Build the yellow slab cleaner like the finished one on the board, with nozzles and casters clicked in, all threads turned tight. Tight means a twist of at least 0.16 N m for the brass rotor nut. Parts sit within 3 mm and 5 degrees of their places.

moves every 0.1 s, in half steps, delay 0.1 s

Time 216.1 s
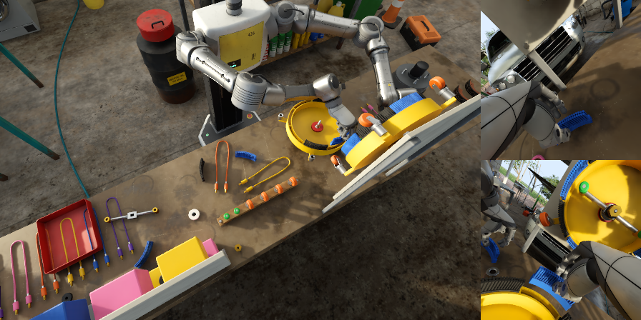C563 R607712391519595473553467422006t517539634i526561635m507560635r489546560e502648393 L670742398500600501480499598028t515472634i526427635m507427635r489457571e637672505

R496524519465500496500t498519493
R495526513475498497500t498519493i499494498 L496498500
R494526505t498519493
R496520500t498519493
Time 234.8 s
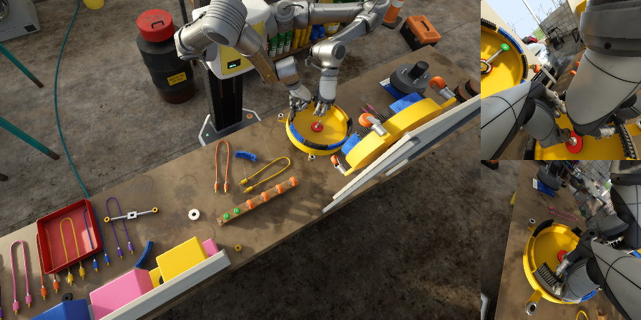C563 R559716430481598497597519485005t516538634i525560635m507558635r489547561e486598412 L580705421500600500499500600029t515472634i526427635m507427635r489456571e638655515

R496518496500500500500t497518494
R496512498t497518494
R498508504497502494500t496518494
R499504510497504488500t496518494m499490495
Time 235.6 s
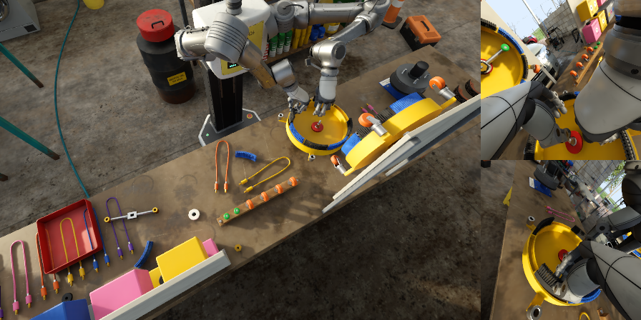C563 R559721431492599493598507482005t516538634i525560635m507558635r489547561e484609400 L580705421500600500500500600029t515472634i526427635m507427635r489456571e638655515

R488508497508500483500t496518494
R492508499509500493500t496518494
R496510498506498497500t496518494
R496510498502496500500t496518493
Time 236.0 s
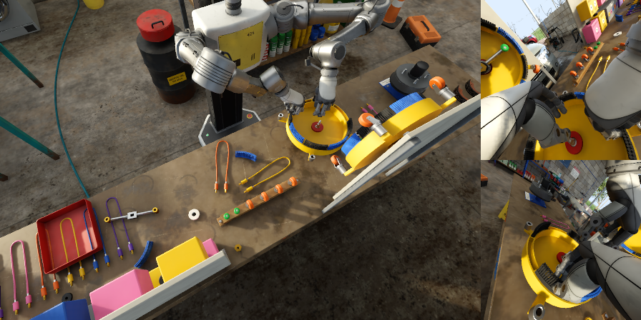C563 R557723430505600498598495483005t516538634i525560635m507558635r489547561e476622387 L580705421500600500500500600029t515472634i526427635m507427635r489456571e638655515

R496508498t496518493
Rt496518493
Rt496518494
Rt496518494
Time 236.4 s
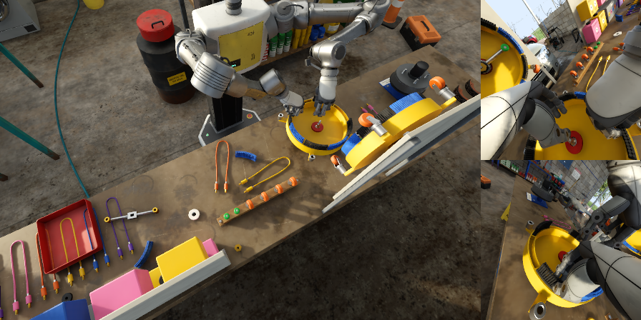C563 R557724430505600499599495484005t517538634i525560635m507558635r489547561e475624386 L580705421500600500500500600029t515472634i526427635m507427635r489456571e638655515

Rt496514495i499495498m499492496
Rt498506498i500498499m499497498
R496498502502500500500t500500499i500501500m500501500
Rt500499500
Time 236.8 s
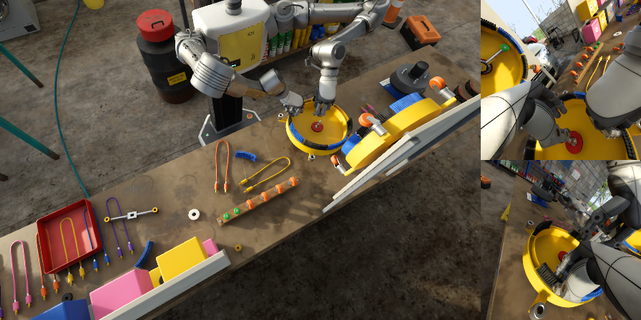C563 R557724430505600499599495484006t516538634i526561635m507558635r489547561e475624386 L580705421500600500500500600029t515472634i526427635m507427635r489456571e638655515

Ri500501500
R498500500t500499500i500501500m500501500
R498498500t500498500i500503500m500503500
R498494500t499494500i500507500m500509500r500499503
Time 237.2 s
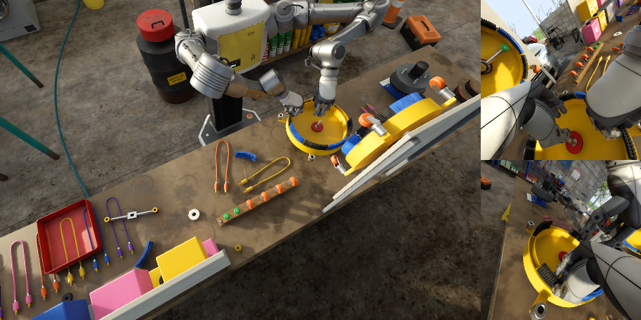C563 R557724430505600500599495484009t516536634i526562635m507560636r489547561e475624385 L580705421500600500500500600029t515472634i526427635m507427635r489456571e638655515

R496488500i500507500m500510500r500498506
R496474500t499497500r500497507e493474511
R496458498r500498506e486458518
R484452486502502500500t500501500r500499505e463456512
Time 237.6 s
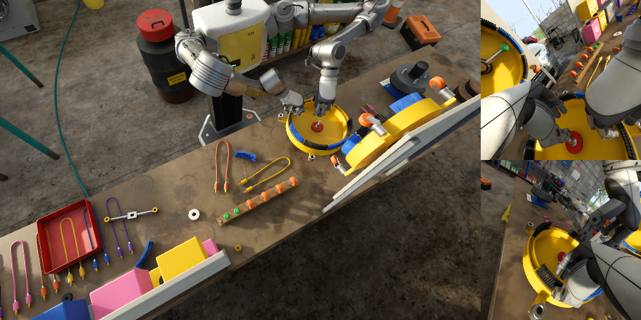C563 R557722430505600500599495484023t515530634i526569635m507570635r489544566e474621386 L580705421500600500500500600029t515472634i526427635m507427635r489456571e638655515

R466452469504506500500e440460503
R443462442504510500500e410472490
R425474420504512500500m499499500e387488480 L494498499
R414486409506512499500e375498482 L481492492
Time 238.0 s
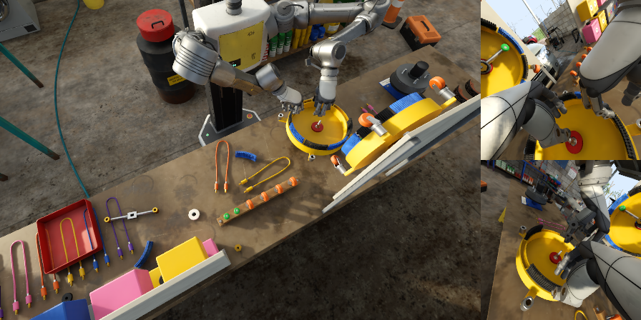C563 R551712423505600502598495480023t515531634i526570635m507571636r489543571e461613387 L580705421500600500500500600029t515472634i526427635m507427635r489456571e638655515

R412492409506514499500e376500489 L462484484500504500500
R414496409506514501500 L439490473500506500500
R415498409506512501500 L417502463500506498500e483510399
R415498409506512499500 L402510452500508498500
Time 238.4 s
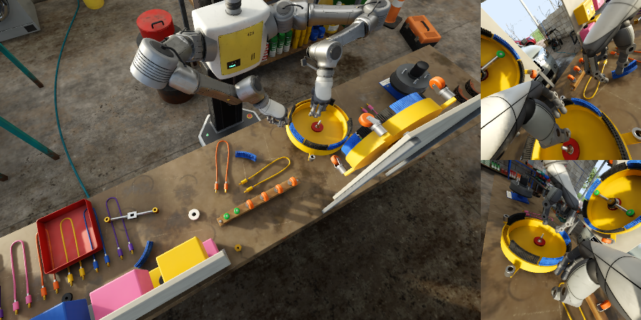C563 R532710404506600506595496471022t515531634i526570635m506570636r489543571e434613385 L572703417500600500502500600029t515472634i526427635m507427635r489456571e637655506

R414500409506514499500 L392516448500508500500
R414500411506514499500 L388520448500510500500
R416500411506512499500e429498528 L388520450500510500500
R416500411504512500500e437502527 L388524450500510500500
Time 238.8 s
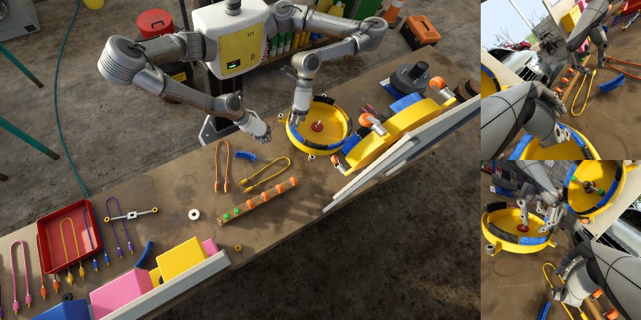C563 R514711385509599511592496461022t515531634i526570635m506570636r489543571e411615390 L550707407501600501508499600029t515472634i526427635m507427635r489456571e628660480

R416502413504514502500e446504524 L392526450498508500500
R416504411504514502500e456506521 L394532451498508502500
R418506410504512500500e466504518 L396536451498510502500
R420508412504512500500e461528508 L405542456498510500500
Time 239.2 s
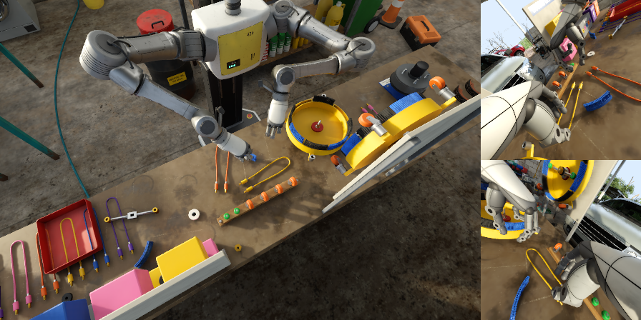C563 R495711365511598514588497453022t515531634i526570635m506570636r489543571e397616396 L526713396501600501515499599029t515472634i526427635m507427635r489456571e612665456

R420508412504512502500e444562500 L415546461498508500500
R416512413506512501500e443578496 L430548467498506502500
R414514413506514499500e461564496 L447544476498506502500
R418516414504514500500e483542492 L470538487
